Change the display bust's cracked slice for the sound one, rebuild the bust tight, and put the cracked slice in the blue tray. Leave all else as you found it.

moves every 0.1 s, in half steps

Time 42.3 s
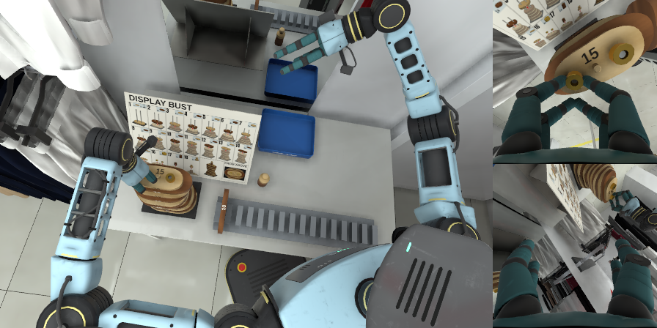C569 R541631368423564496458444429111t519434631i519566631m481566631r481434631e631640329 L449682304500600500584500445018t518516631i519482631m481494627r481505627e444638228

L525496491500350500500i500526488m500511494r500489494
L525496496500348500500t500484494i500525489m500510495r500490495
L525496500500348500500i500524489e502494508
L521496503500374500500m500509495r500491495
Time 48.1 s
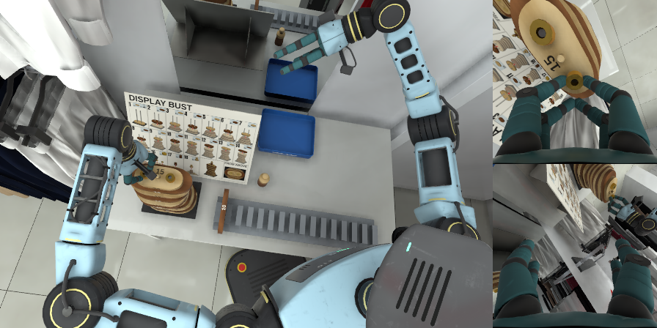C569 R541631368423564496458444429111t519434631i519566631m481566631r481434631e631640329 L447682311500600500445501417018t519516630i519483631m481495626r481505626e445638234

L493498476500348500500
L498496474500348500500
L503496474500348500500
L507498474500350500500e497498480
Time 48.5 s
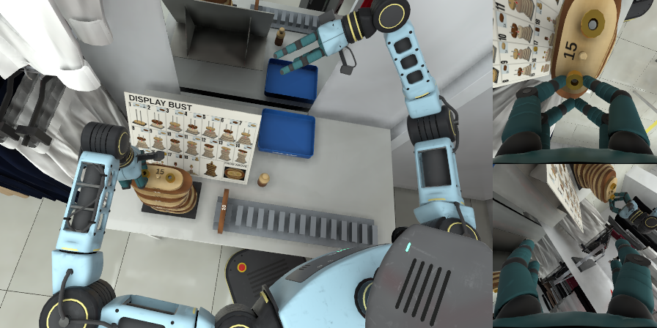C569 R541631368423564496458444429111t519434631i519566631m481566631r481434631e631641329 L447682307500600500525500403018t519516630i519483631m481495626r481505626e445639231

L513498477500350500500e498494483
L516498479500350500500
L520498484501348498500
L523498488501348498500
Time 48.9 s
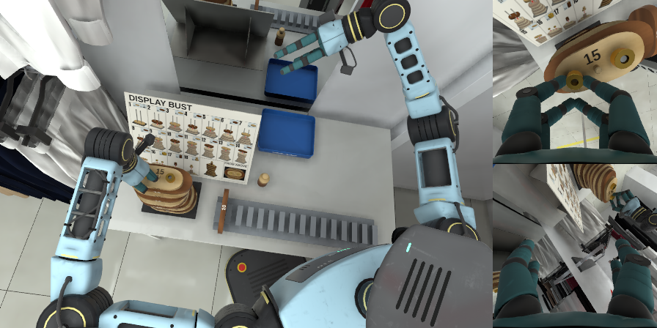C569 R542631368423564496458444429111t519434631i519566631m481566631r481434631e631641329 L449682304500600500589500454018t519516630i519483631m481495626r481505626e444638228

L525498491501348498500
L525496496500350500500
L524498502500350500500
L520498504500374500500e502496513
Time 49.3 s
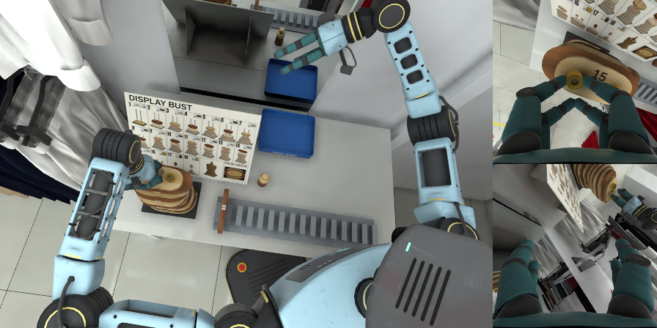C569 R541631368423564496458444429111t519434631i519566631m481566631r481434631e631641329 L453682304500600500594500535018t519516630i519483631m481495626r481505626e444639228

L514498503500418500500
hold
hold
hold
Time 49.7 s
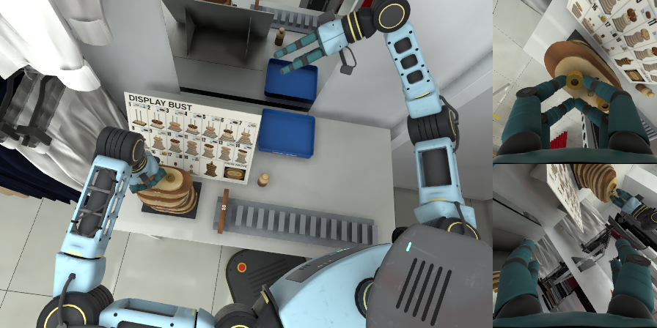C569 R541631368423564496458444429111t519434631i519566631m481566631r481434631e631640329 L454682304500600499582500557018t519516630i519483631m481495626r481505626e444638229

hold
Lt500486494i500523490m500511494r500489494
L500498496502504501500t500495498i500508497m500504498r500496498
L500498496502514501500t500501500i500499500m500499500r500501500
L497498494500532500500t500503500i500497500m500497500r500503500
L490498492500572500500t500504500i500495500m500495500r500505500
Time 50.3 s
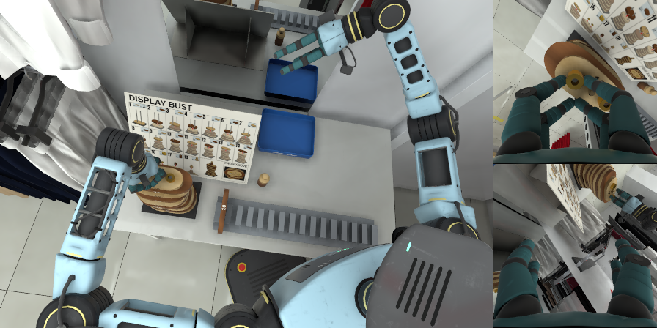C569 R541631368423564496458444429111t519434631i519566631m481566631r481434631e631640329 L454682304500600500586500552022t519519631i519481631m481493627r481507627e444638228

L483498493500612500500t500507500i500493500m500489502r500511502
L478498495500642500500t500505500i500496500m500487503r500513503
L478500499500654500500t500502500m500489503r500511503e501500503
L477498503499660502500m500492503r500508503e501496510
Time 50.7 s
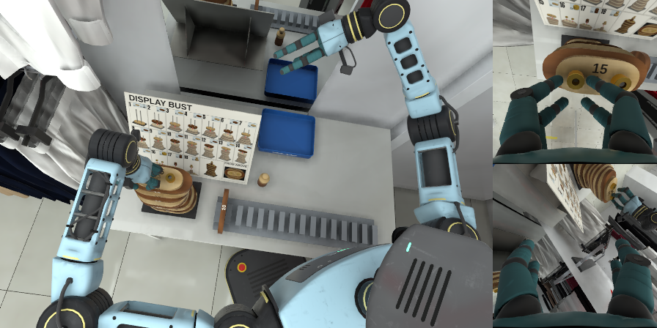C569 R541631368423564496458444429111t519434631i519566631m481566631r481434631e631640329 L450682303500600500599500486031t519523630i519476631m481481629r481519629e444639227

L481498510499662502500t500501501e502496513
L482498515499662502500r500503501e503498520
L487500520500662500500e503500523
L492498523500660500500m500499500e504500525
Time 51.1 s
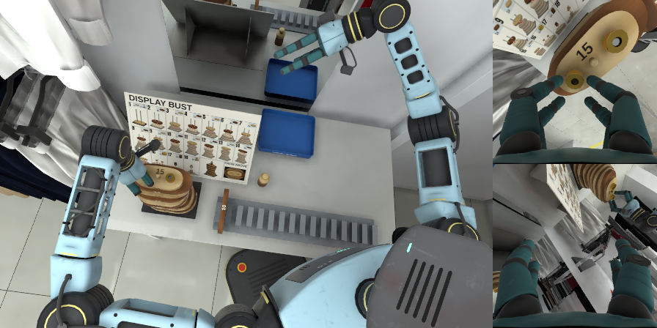C569 R541631368423564496458444429111t519434631i519566631m481566631r481434631e631640329 L447681306500600500551500414032t519524631i519476631m481477631r481523631e444638229

L498500524500662500500e505500528
L503498523499662502500e506500531
L508498523499662502500e507496529
L513498521499662502500
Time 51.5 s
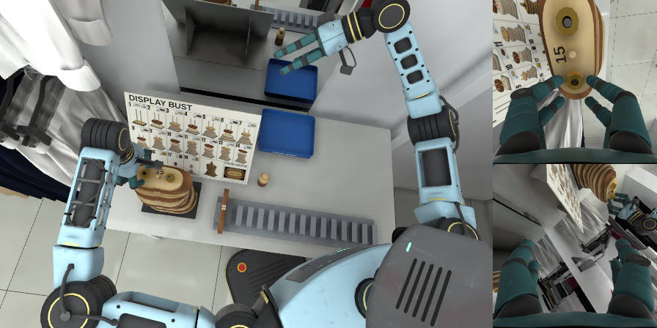C569 R541631368423564496458444429111t519434631i519566631m481566631r481434631e631640329 L447682310500600500465500406032t519524631i519476631m481476631r481524631e445638233

L518498517500660500500
L523498513500660500500
L526498507500660500500
L528498504500662500500
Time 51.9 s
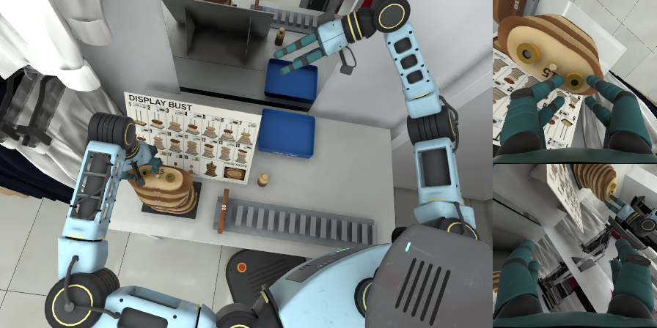C569 R541631368423564496458444429111t519434631i519566631m481566631r481434631e631641329 L450681312500600500405500469032t519524631i519476631m481476631r481524631e446638236

L529498498500662500500e502500505
L527500492500662500500e500498500
L526498487500654500500e499496497
L518498487500612500500
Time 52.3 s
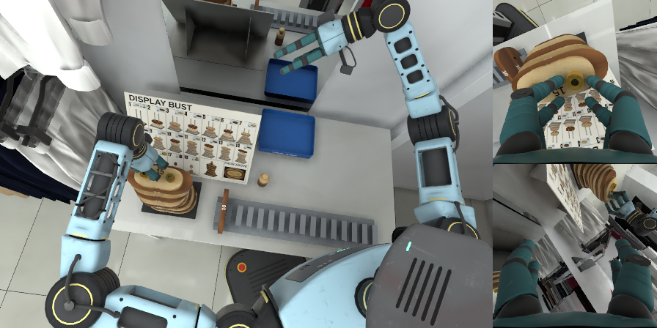C569 R541631368423564496458444429111t519434631i519566631m481566631r481434631e632640329 L454682312500600500416500555031t519524631i519476631m481476631r481524631e446638236

L509498491
L505500496500524500500
hold
hold
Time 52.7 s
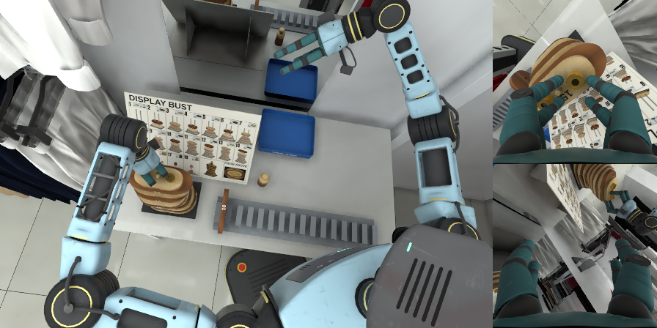C569 R541631368423564496458444429111t519434631i519566631m481566631r481434631e631640329 L455682311500600500434500575032t519524631i519476631m481476631r481524631e446638236

hold
Lt500495500i500505500m500505500r500495500
L501498498
Lt500495500
Lt500495500i500505500m500505500r500495500
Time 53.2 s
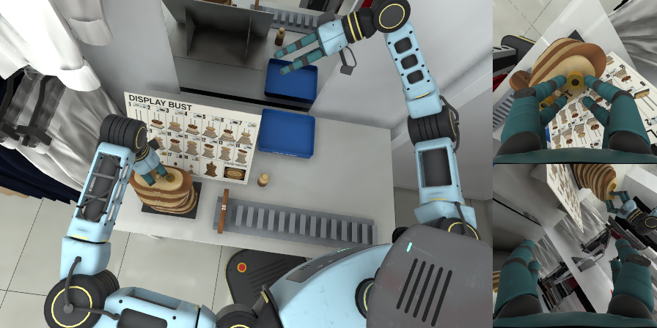C569 R541631368423564496458444429111t519434631i519566631m481566631r481434631e632640329 L455682311500600500434500575024t519520631i519480631m481480631r481520631e446638236

Lt499500500m500505500r500495500
Lt500496498i500506498m500506498r500494498
Lt500488495i500517493m500515494r500485494
Lt500481492i500526487m500523488r500477488
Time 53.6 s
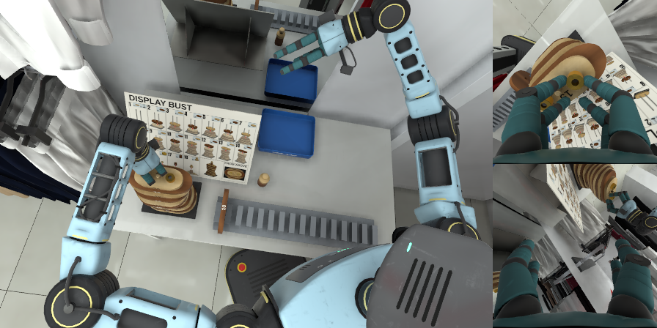C569 R541631368423564496458444429111t519434631i519566631m481566631r481434631e632640329 L455682311500600500434500575020t518518631i519482631m481488629r481512629e446638236

L499498502500476500500t500481492i500527487m500521489r500479489
L493498505500432500500t500481492i500528486
L486496508502390501500
L482496508502364501500
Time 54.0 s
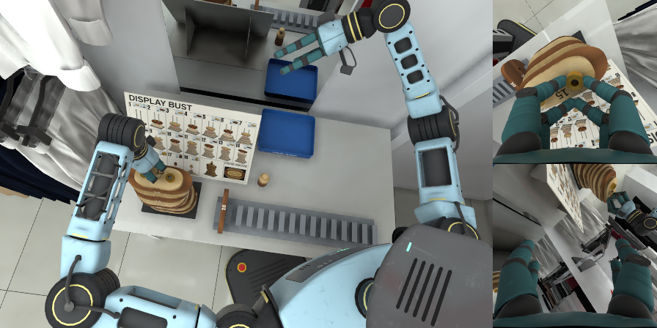C569 R541631368423564496458444429111t519434631i519566631m481566631r481434631e632640329 L454682312501600500416501554018t518517630i519483630m481495626r481505626e446638236

L479496504502352501500e502496508
L478498499500350500500e502494505
L478498495500348500500e500494500
L479498488500350500500e498498495
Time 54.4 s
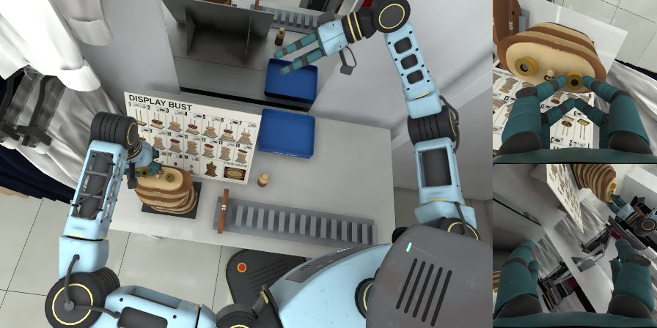C569 R541631368423564496458444429111t519434631i519566631m481566631r481434631e631640329 L450682313500600500403501475018t518516630i519483630m481495626r481505626e446638236

L481498485500350500500e498502492
L485498482500350500500e497500485
L489498478500350500500
L493498476500348500500
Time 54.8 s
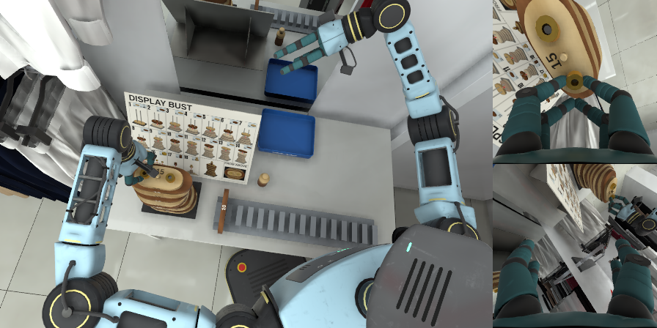C569 R541631368423564496458444429111t519434631i519566631m481566631r481434631e631640329 L447682310500600500454500411018t518516630i519483630m481495626r481505626e445638234

L498498474500348500500
L503498474500348500500
L507496474500350500500
L511496476500350500500e498498483
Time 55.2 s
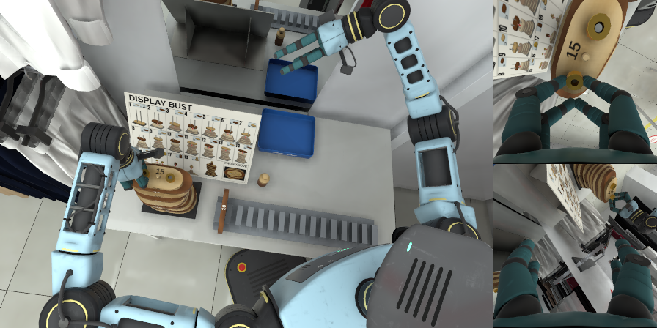C569 R541631368423564496458444429111t519434631i519566631m481566631r481434631e631640329 L447682306500600500535500406018t518516630i519483630m481495626r481505626e444639230

L516498479500350500500e499494486
L519498483500350500500
L523496488500348500500
L525496491501348498500
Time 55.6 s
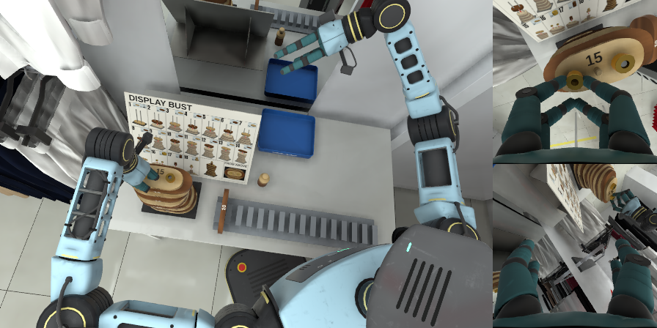C569 R542631368423564496458444429111t519434631i519566631m481566631r481434631e631641329 L450681304500600500593500463018t518517630i519483630m481495626r481505626e444638228

L525498496503348499500
L524498502503350499500
L520498504500374500500e502496513
L514498503500418500500
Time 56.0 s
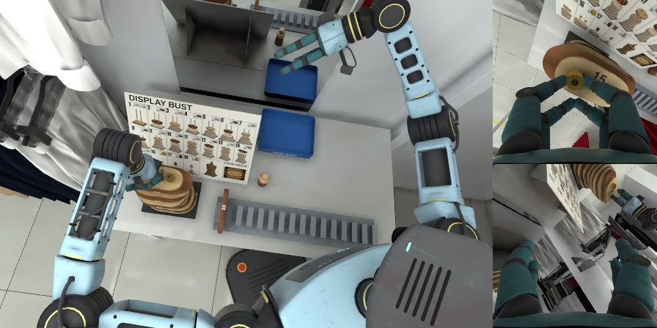C569 R542631368423564496458444429111t519434631i519566631m481566631r481434631e631640329 L453681304500600500591500542017t518517630i519483630m481495626r481505626e444639228

hold
hold
hold
hold
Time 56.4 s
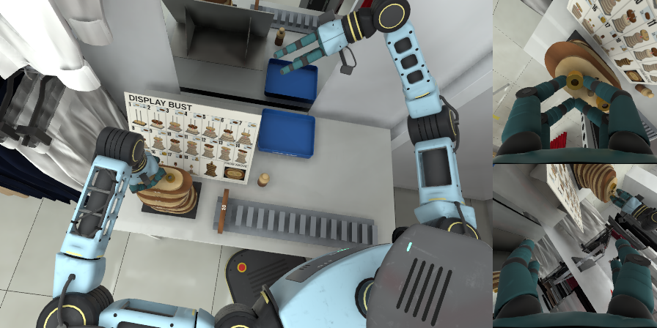C569 R541631368423564496458444429111t519434631i519566631m481566631r481434631e631640329 L454681304500600500582500558017t518517630i519483630m481495626r481505626e444638229

Lt500486495i499522490m500511494r500489494
L500498496500504500500t500495498i500508497m500504498r500496498
L500498496500514500500t500501500i500499500m500499500r500501500
L497498494500532500500t500503500i500497500m500497500r500503500
L490498492500568500500t500504500i500495500m500495500r500505500
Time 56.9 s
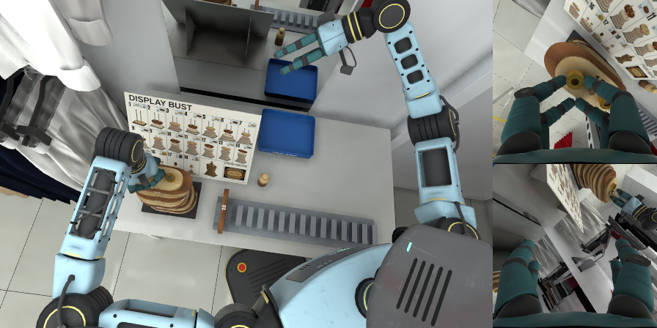C569 R541631368423564496458444429111t519434631i519566631m481566631r481434631e631640329 L453681304500600500587500549023t518519630i519481631m481492627r481508627e444638228

L485498494500604500500t500506500i500494500m500489502r500511502
L480498496500632500500i500496500m500487503r500513503
L478498499500644500500t500502501m500489504r500511504
L478498502500648500500m500492503r500508503e502498505
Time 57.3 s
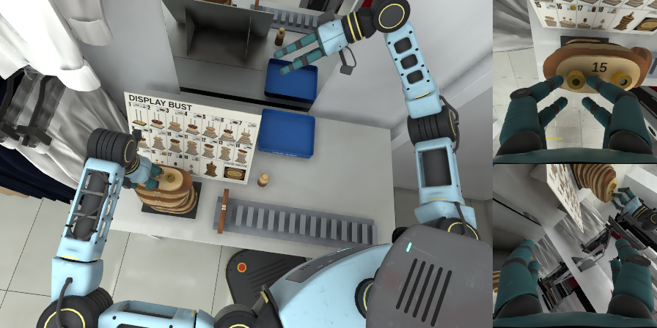C569 R541631368423564496458444429111t519434631i519566631m481566631r481434631e631640329 L450681304500600500598500481031t519524631i519476631m481480630r481520630e444639228

L482498508499650502500e502494513
L484498512499650502500e503492515
L487498516500650500500
L489500519500650500500m500499500r500501500
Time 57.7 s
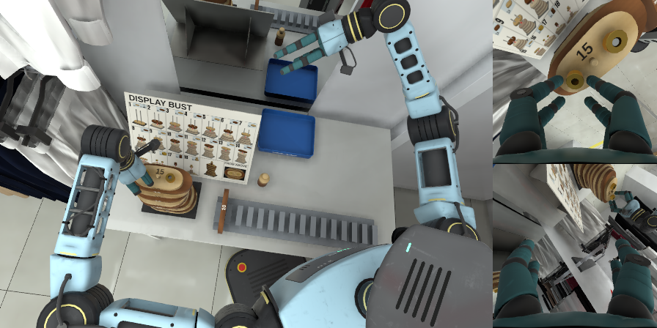C569 R541631368423564496458444429111t519434631i519566631m481566631r481434631e631641329 L447681306500600500552500414032t519524631i519476631m481477631r481523631e444638229

L493500521500650500500
L499500522500650500500
L504498521500650500500
L511498522502650501500e506494526
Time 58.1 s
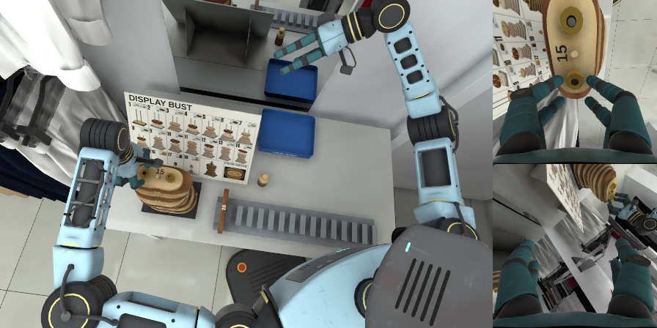C569 R541631368423564496458444429111t519434631i519566631m481566631r481434631e631641329 L447681309501600500471500404032t519524631i519476631m481476631r481524631e445638233

L513498518501642503500e505494524
L511498513501604503500
hold
L504498500500524500500
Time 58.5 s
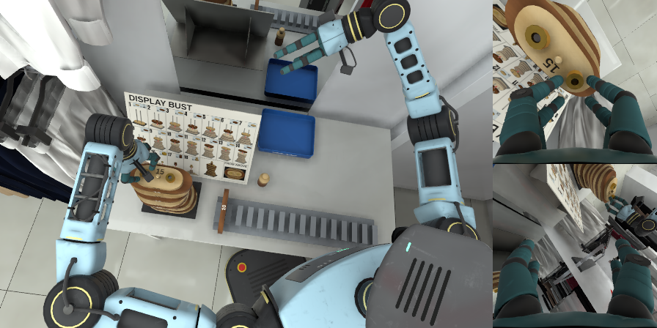C569 R541631368423564496458444429111t519434631i519566631m481566631r481434631e631641329 L448681312500600500426500433032t519524631i519476631m481476631r481524631e446638235

hold
hold
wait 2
Lt500494500i500504501m500505500r500495500
hold
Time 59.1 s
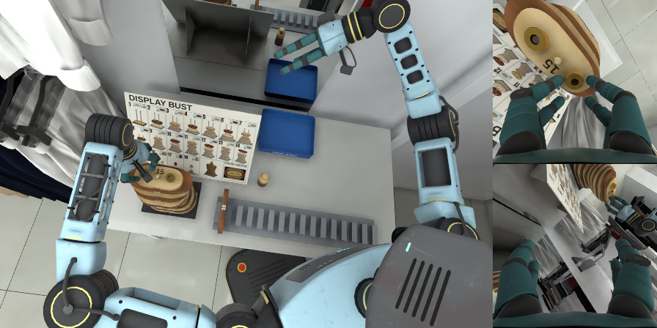C569 R541631368423564496458444429111t519434631i519566631m481566631r481434631e631641329 L448681312500600500424500435030t519523631i519477631m481477631r481523631e446638235

Lt500494499i500504500m500505500r500495500
Lt500495500i500505500m500505500r500495500
Lt500499500i500502500m500501500r500499500
Lt500493497i500511496m500510496r500490496
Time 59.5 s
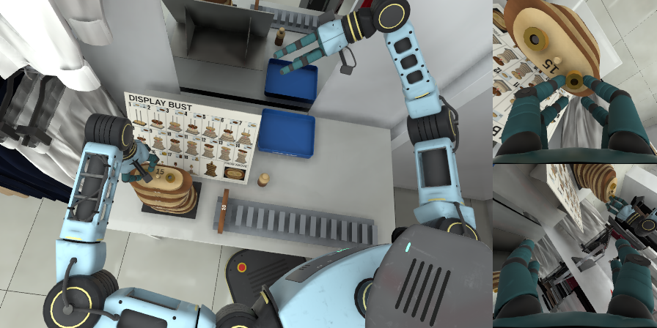C569 R541631368423564496458444429111t519434631i519566631m481566631r481434631e631641329 L448681312500600500424500435022t519518632i519480632m481483631r481517631e446638235

Lt500487494i500520491m500518492r500482492
Lt500483492i500526488m500523489r500477489
L498498495500474500500m500516492r500484492
L495496488500428500500t500483493i500526488m500512494r500488494
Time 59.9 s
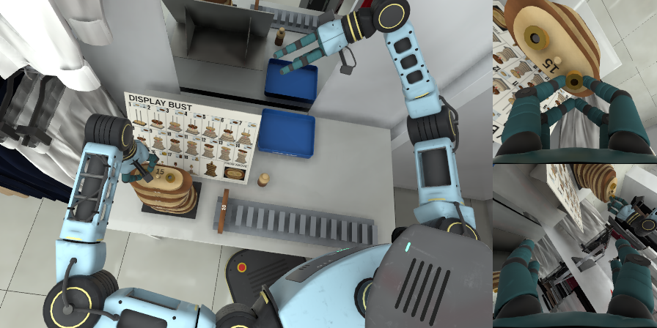C569 R541631368423564496458444429111t519434631i519566631m481566631r481434631e631641329 L448681311500600500429500430018t518516630i519482631m481494626r481506626e446638235

L494496483500384500500t500485495i500523491m500509496r500491496
L494496478500358500500t500488496i500519493m500506498r500494498
L498498474500348500500t500486495i500522491m500509496r500492496
L503498474500344500500t500483493i500525489m500511494r500489494e497500477
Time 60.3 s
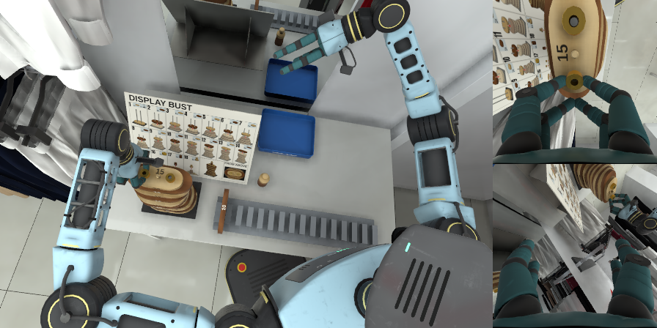C569 R541631368423564496458444428111t519434631i519566631m481566631r481434631e631641329 L446681308500600500497500400018t518516631i519482631m481494627r481506627e445638232

L507498474500344500500t500482492i500527487m500514492r500486492e497498477
L511498476500344500500t500482492e497496480
L517498477500344500500m500513493r500487493e498494483
L521498482500342500500e499496490
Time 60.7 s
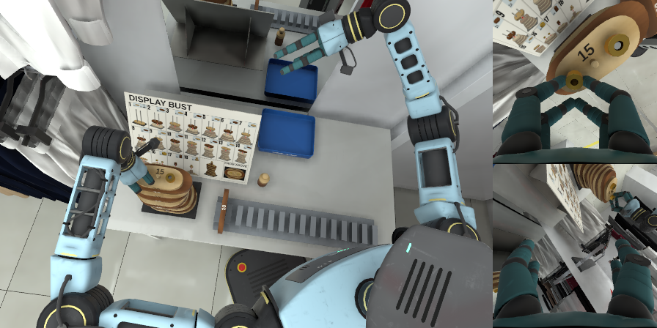C569 R542631368423564496458444429111t519434631i519566631m481566631r481434631e631640329 L448681304500600500574500433018t518516630i519482631m481495627r481506627e444638229

L524498486500342500500
L525498491501344498500
L527498497501344498500
L526498503502344501500
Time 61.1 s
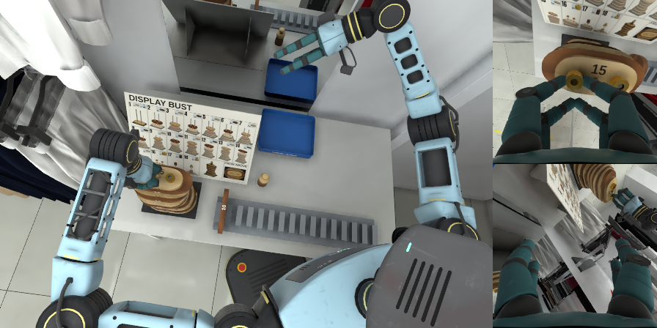C569 R541631368423564496458444429111t519434631i519566631m481566631r481434631e631640329 L452681303500600500599500513018t518516630i519482631m481495627r481506627e444638228

L520496504500370500500
L514492503500416500500
L507490499500458500500
hold
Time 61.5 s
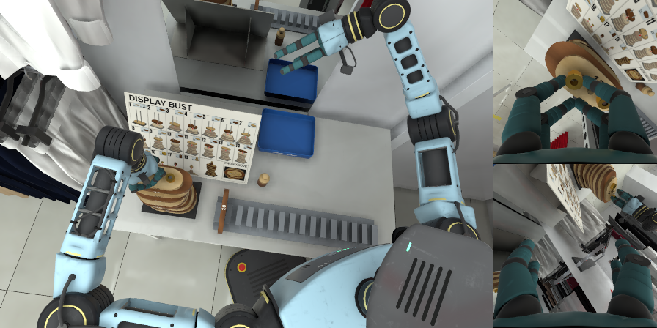C569 R541631368423564496458444429111t519434631i519566631m481566631r481434631e631640329 L454680304500600500582500557017t518516630i519482631m481495627r481506627e444638229

Lt500488496i500520492m500506497r500494497
Lt500492498i500513495m500499500r500500501
L503498499
hold
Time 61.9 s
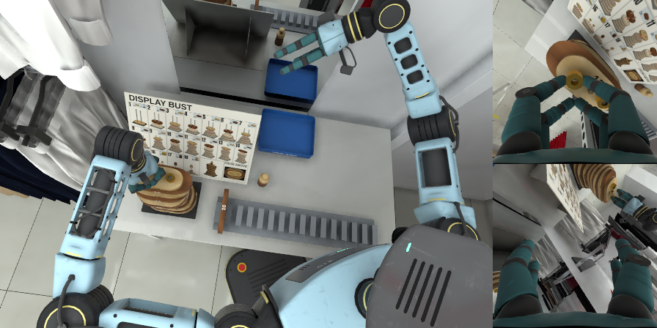C569 R541631368423564496458444429111t519434631i519566631m481566631r481434631e631640329 L454680304500600500582500558019t518517631i519482631m481493627r481507628e444638229

L503498499t500492497i500512496m500501500r500500499
L501490498
L499476497500504500500m500500501
L491456495500522500500
L483442493500542500500m500501500r500499500
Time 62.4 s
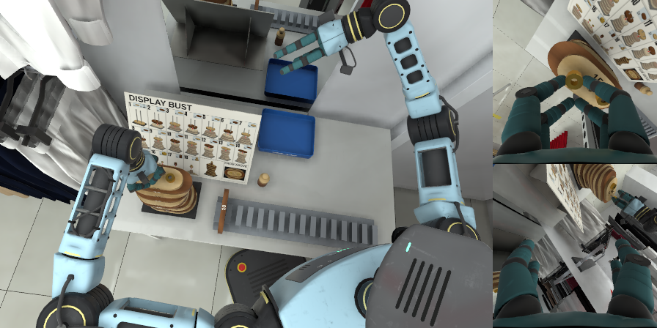C569 R541631368423564496458444429111t519434631i519566631m481566631r481434631e631640329 L453677304500600500583500555019t518516631i519481631m481492628r481507627e444637229

L472452489500566500500i500513495m500502499e501482498
L464470487500584500500t500491497i500514495m500503498r500498500
L457488483500596500500t500490496i500517493m500505497r500495498
L454496484500600500500t500488496i500519493m500507497r500493497
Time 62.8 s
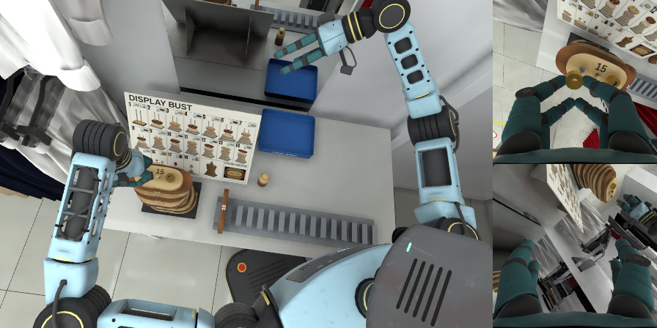C569 R541631368423564496458444429111t519434631i519566631m481566631r481434631e631640329 L448671302500600500599500517019t518516631i519482631m481493627r481507627e444635228

L452498483499602502500t500487495i500521491m500508496r500492496
L454498484499602502500t500485494i500523490m500510495r500490495
L454500484499602502500i500525489m500511494r500489494
L454504484500602500500i500524489r500490495
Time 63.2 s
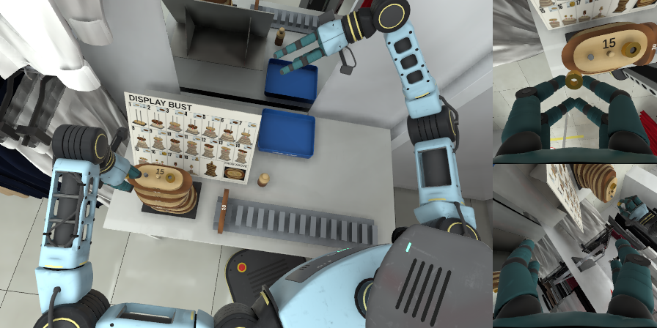C569 R541631368423564496458444429111t519434631i519566631m481566631r481434631e631640329 L440671300500600500592500461018t518516630i519482631m481494627r481506627e444636226

L454510484500602500500m500510495
L455516482500602500500m500509495r500491495
L457524483499602502500t500486495i500523490e501500487
L457536483499600502500
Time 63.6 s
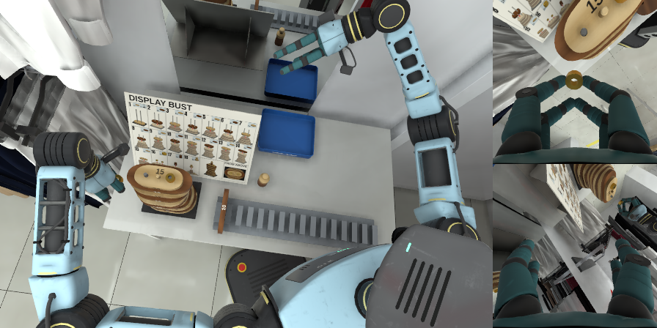C569 R541631368423564496458444429111t519434631i519566631m481566631r481434631e631640329 L432674298500600500557500418018t518516631i519482631m481494627r481506627e444637224

L456560485499598502500
L458586486500592500500
L464610487500584500500t500487495i499522491m500508496r500492496
L468624487500574500500i499521491r500493496
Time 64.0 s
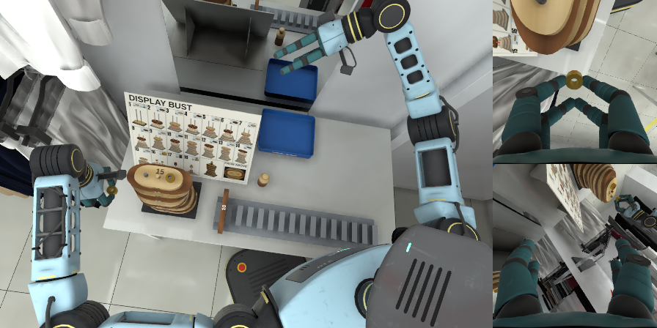C569 R541631368423564496458444429111t519434631i519566631m481566631r481434631e631641329 L425686296500600500509500400018t518516631i519482631m481494627r481506627e444639221

L473632487502568501500m500507497r500493497
L473634487502564501500
L475636488502564501500
L475636488502562501500
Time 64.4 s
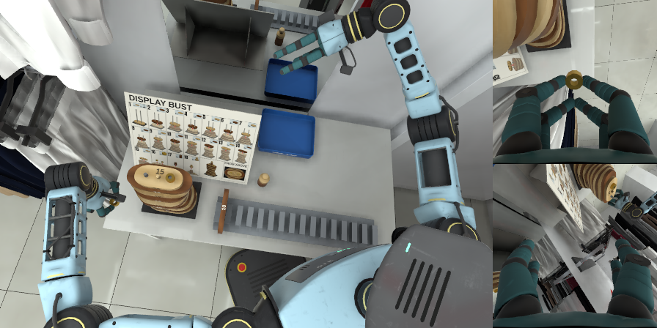C569 R541631368423564496458444429111t519434631i519566631m481566631r481434631e631640329 L420708294500600500472500404018t518516631i519482631m481494627r481506627e444644221

L474636490502562501500
L475638488502562501500t500488496i499520492m500507497r500494497e506536535
L480638491501554503500i499520492m500506497
L484632491501542503500i499519492
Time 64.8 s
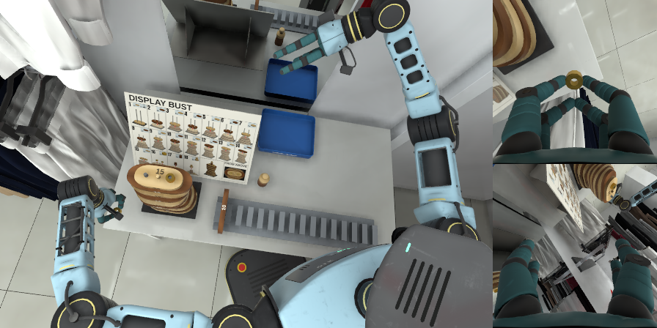C569 R541631368423564496458444429111t519434631i519566631m481566631r481434631e631640329 L416730293501600500442500419018t518516631i519482631m481494627r481506627e445650226

L491602495i499519492r500495497
L497566496502512501500t500489496i499518493m500505498r500496498
L501538498t500490496i499517493m500504498
L503524499i499517493r500496498
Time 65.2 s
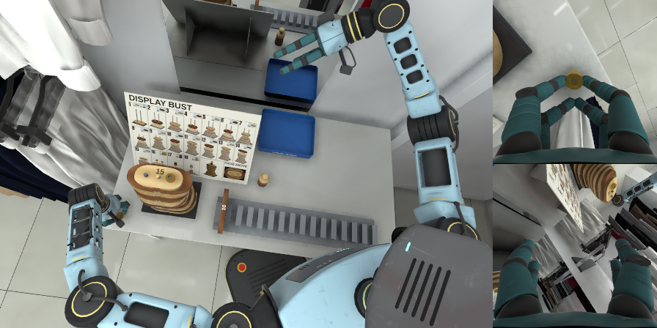C569 R541631368423564496458444429111t519434631i519566631m481566631r481434631e631640329 L414744292500600500433500426018t518516631i519482631m481494627r481506627e446655230

L503516499t500492497i499514494m500501499r500499499
Lt500495498i499510497m500497501r500503501
Li499509497m500497501r500504501
Lt500492498i499513496m500501500r500499500
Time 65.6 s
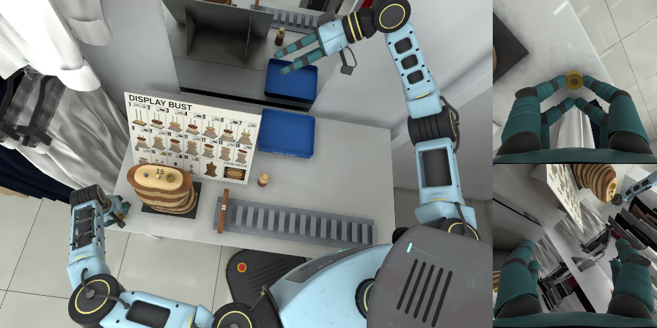C569 R542631368423564496458444428111t519434631i519566631m481566631r481434631e631640329 L414746292500600500433500426019t518517631i519482631m481491628r481509628e447656231

Lt500488496i499519493m500508497r500492497
Lt500486495i499522491m500511495r500488495
Lt500484494i499525489m500512494r500488494
Lt500483493i499525488m500512493r500488493
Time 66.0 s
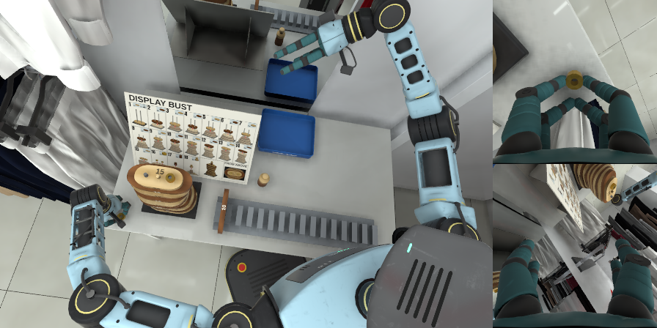C569 R542631368423564496458444429111t519434631i519566631m481566631r481434631e631640329 L414746292500600500433500426018t518516631i519482631m481494627r481506627e447656231

Lt500492497i500513495m500506497r500494497
Lt500501500i500499500m500499500r500501500
Lt500503500i500498500m500497500r500503500
Lt500504500i500496500m500496500r500504500
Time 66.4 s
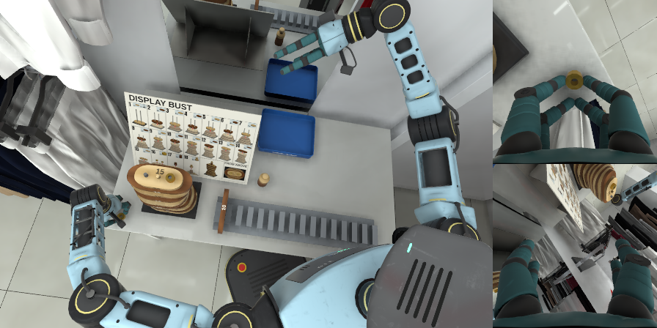C569 R542631368423564496458444429111t519434631i519566631m481566631r481434631e631640329 L414746292500600500433500426021t518518631i519481631m481492627r481508627e447657231

Lt500510500i500490500m500487502r500514502
Lt500512500i500488500m500485503r500515503
Lt500512501i500487501m500486503r500514503
Lt500509501i500490501m500491502r500509502
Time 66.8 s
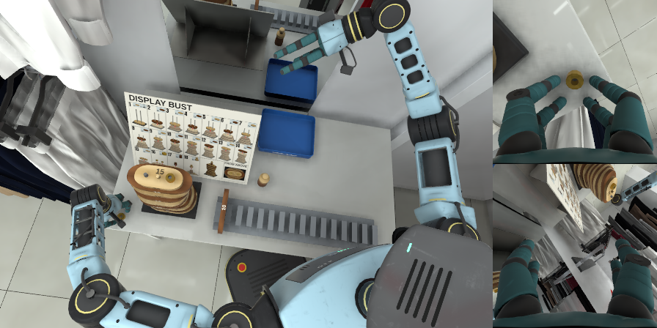C569 R541631368423564496458444429111t519434631i519566631m481566631r481434631e631640329 L414746292500600500433500426042t518529631i519471631m481478630r481522630e447657231

Li500492500m500494501r500506501
Lt500501501i500499501r500504501
L504492497t500494499i500510499m500507498r500493499
L504476497t500486497i500523496m500518495r500482495
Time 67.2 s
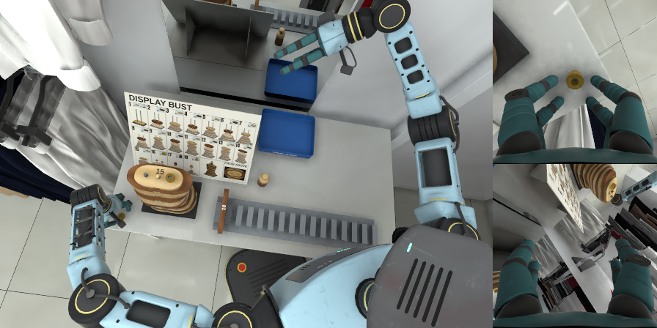C569 R541631368423564496458444429111t519434631i519566631m481566631r481434631e631640329 L414746292500600500433500426040t518528631i519472631m481477630r481523630e447656231

L503444499t500480494i500531490m500527489r500472489
L503408499t500502501i500497501m500492502r500508502
L503380499r500516504
L504366497
